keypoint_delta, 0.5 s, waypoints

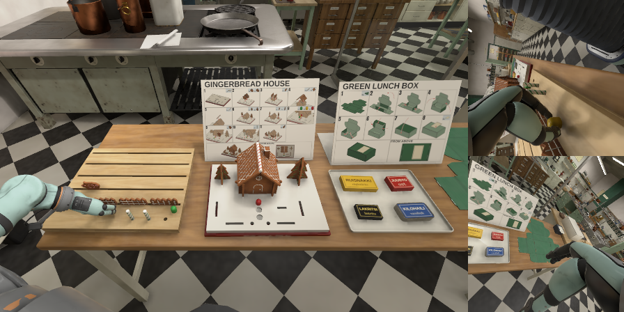R 501 210 135, 0 100 -1, 73 1 68, 81, tips 13 -10 103, 18 89 104, 3 90 105. L -386 594 361, 8 88 46, -98 0 19, 8, tips 13 -24 105, 13 -52 106, 6 -37 62. Base. Camera 1487, -1 71 70, 100 1 0

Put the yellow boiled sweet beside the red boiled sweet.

Rt500500500 L500500500508500499492500502t501490497i501509496m500500497 B500500500
